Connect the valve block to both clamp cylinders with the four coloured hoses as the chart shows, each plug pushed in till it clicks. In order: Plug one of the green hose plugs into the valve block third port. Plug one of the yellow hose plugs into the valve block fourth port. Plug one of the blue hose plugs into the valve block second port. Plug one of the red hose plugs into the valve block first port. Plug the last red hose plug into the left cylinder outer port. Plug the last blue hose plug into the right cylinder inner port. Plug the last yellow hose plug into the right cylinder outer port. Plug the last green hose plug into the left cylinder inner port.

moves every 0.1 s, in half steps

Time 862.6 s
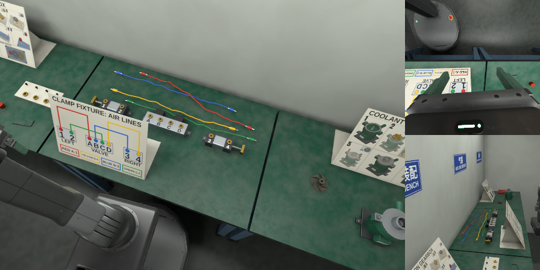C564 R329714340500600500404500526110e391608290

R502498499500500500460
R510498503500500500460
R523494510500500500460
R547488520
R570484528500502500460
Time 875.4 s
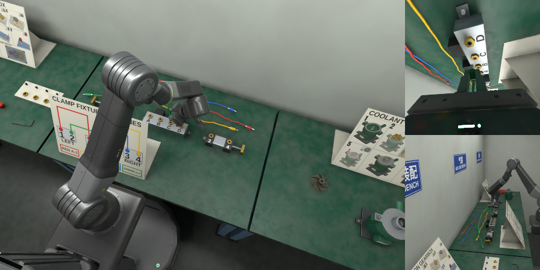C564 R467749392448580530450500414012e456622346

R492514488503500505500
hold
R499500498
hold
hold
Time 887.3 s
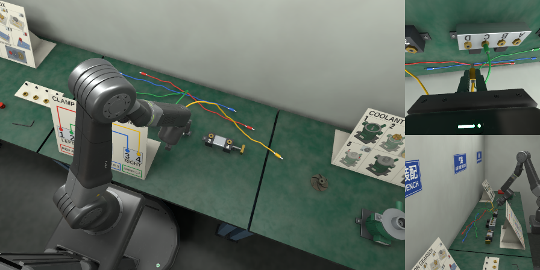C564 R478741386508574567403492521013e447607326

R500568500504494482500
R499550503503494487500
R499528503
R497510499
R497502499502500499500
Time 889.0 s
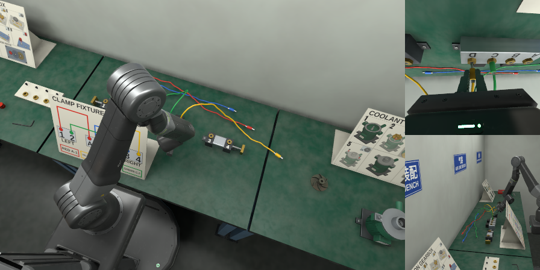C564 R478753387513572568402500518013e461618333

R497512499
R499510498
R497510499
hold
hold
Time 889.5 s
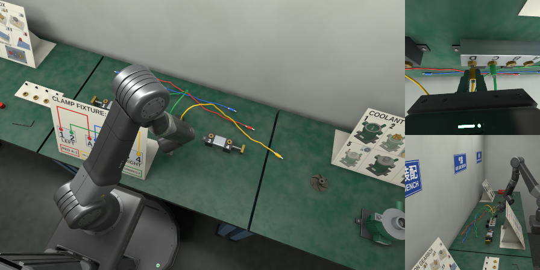C564 R478755387513571569402501518013e463620333

R497512499
R497520499
R497522499
R497526499
R498522501
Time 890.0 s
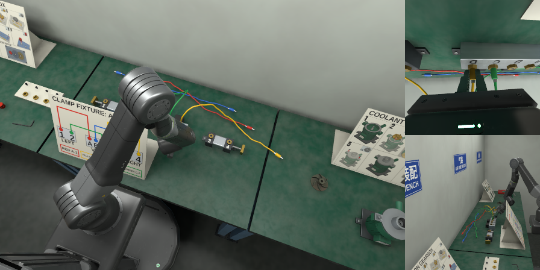C564 R478757387513570570402501518013e466622334

R497516499
R497510499
R497504499
R497500499
R497496499
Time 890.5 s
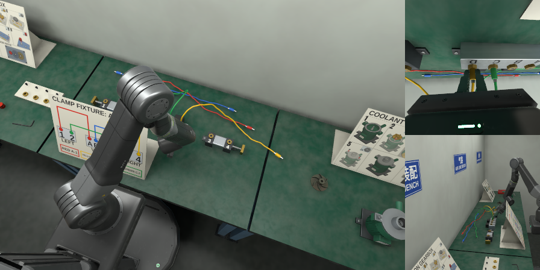C564 R479757387513571569402500518013e465622334

hold
R497496499
hold
hold
R497496499502498499520
hold
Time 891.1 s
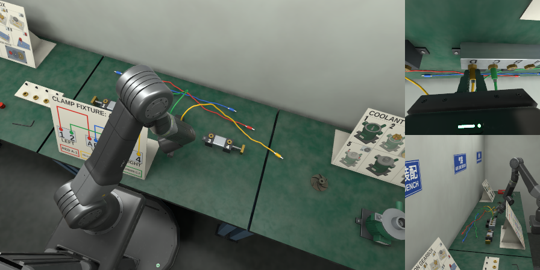C564 R479757387513572568402501518013e465621334

hold
hold
hold
hold
R497496495
R497488490
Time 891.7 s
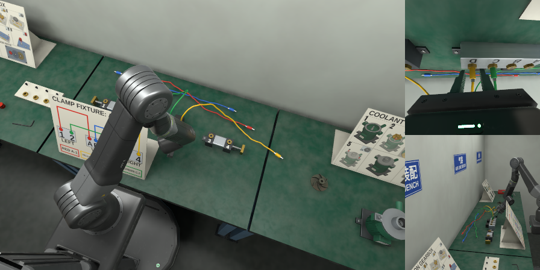C564 R478756386513572569402501517033e465621334

R494476480500502500500
R492460471499502503500
R485438463499502507500
R482418460498506514500
R478408462497510521500
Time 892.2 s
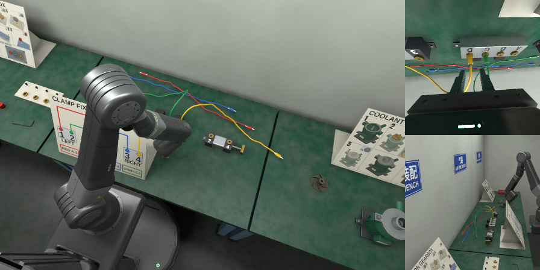C564 R475740377509573568403493521033e452608324

R475406472496512527500
R470408481494514532520
R467412492492518538500
R462416499491520545500
R456418507490522550500
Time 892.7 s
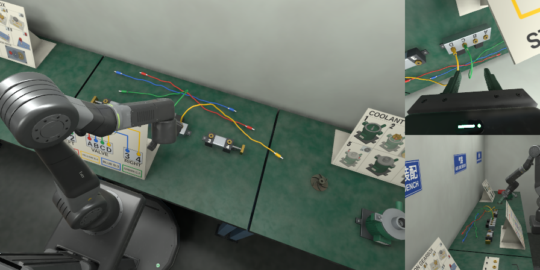C564 R467716374493577563416461537053e426595308

R447420520483528558500
R438422532478532567500
R428434548473536574500
R420448563467540577500
R417468578460540576500
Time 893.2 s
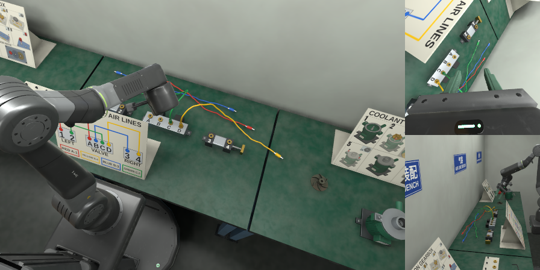C564 R450699385464577553463436568053e418593305

R416486590459540573500
R418506598458538567500
R419522602459534561500
R423538604461530551500
R428550602465528541500
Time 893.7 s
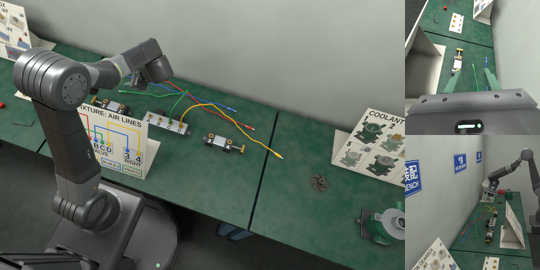C564 R427703414436566540526470592053e425601328

R435560601469526532500
R440568598474524524500
R446578597480520517500
R451584592484516513500
R456588590488514508500
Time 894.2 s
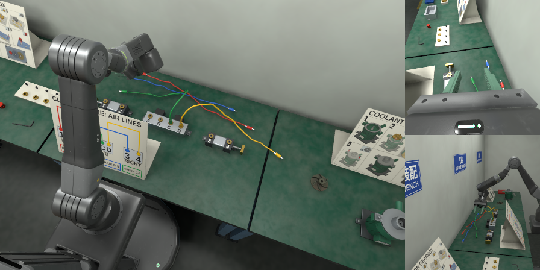C564 R412724440431562537545497589053e426617355

R460594588494510505528
R465598585497506504500
R470602583
R475596574
R479586560
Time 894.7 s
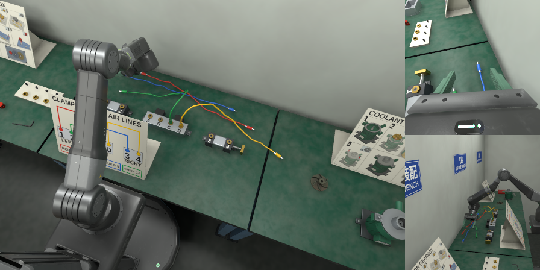C564 R403750462431562537548500588081e424641378

R486564543
R491542527
R497520513
hold
R502500499
hold
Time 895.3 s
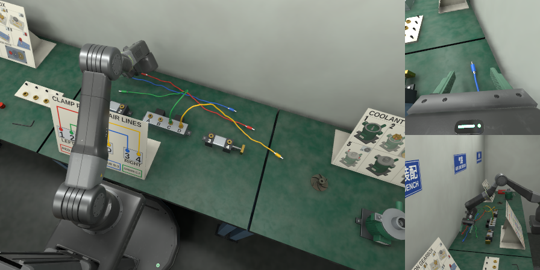C564 R402757468432562538549500587081e423651384

hold
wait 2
R503498496
hold
R502498499
hold
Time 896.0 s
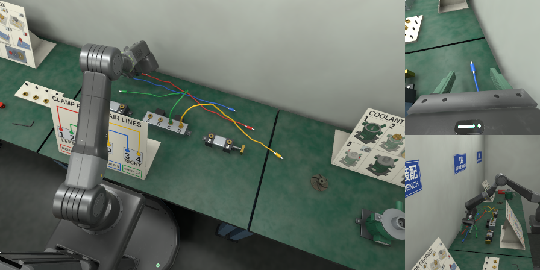C564 R402758468432562538549500587081e424651384

hold
R490508503500502500460
R478518509500502500460
R463532516500502500460
R456544520500504500460
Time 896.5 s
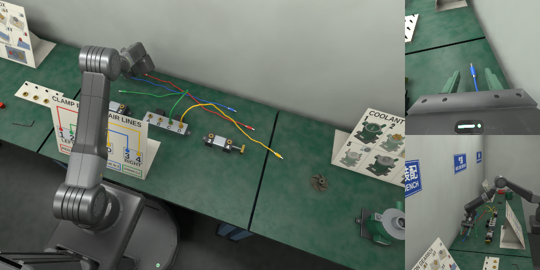C564 R396763471432562539550500587046e421655386

R463544516501504502475
R478536509
R493524504
R500514500
R501504497
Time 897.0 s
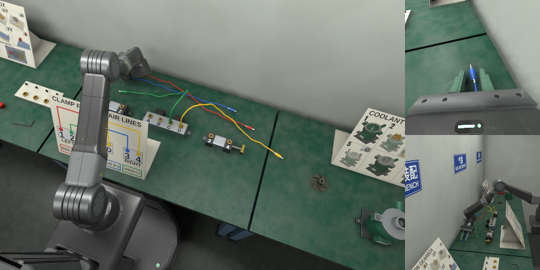C564 R392771473432561540551500586032e418662390

hold
hold
R501500497500500500468
hold
hold
hold
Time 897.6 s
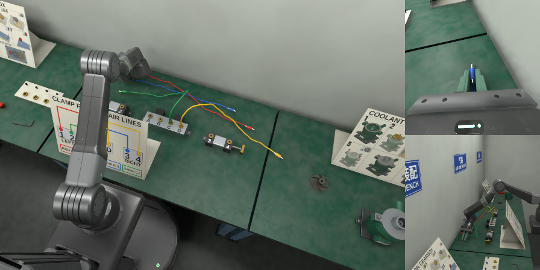C564 R392771473432561540551500586013e418662390

hold
hold
R502490499
R504478498499500498500
R516458492498500496500
R531442486496500493500
